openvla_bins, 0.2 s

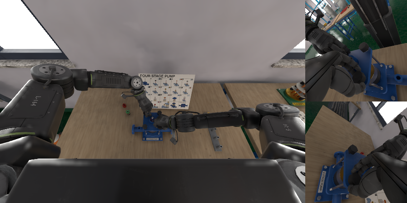R 43 146 575, 2 54 84, -86 -42 29, 24, tips 10 22 104, 20 58 105, 5 60 105, -8 34 50, -18 33 45. L -45 69 622, -1 54 84, -62 -66 42, 24, tips 13 -22 104, 21 -59 105, 4 -58 105, -8 -33 49, -18 -33 45. Base. Head 0 57. Camera 1589, 0 -54 -84

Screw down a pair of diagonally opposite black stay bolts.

127 128 128 127 88 68 88 128 125 128 128 130 128 128 130 128 128 128 128 128 128 128 127 128 128 128 89 67 91 128 130 128 128 126 128 128 125 128 128 128 128 128 128 128 128 128 128 128 128
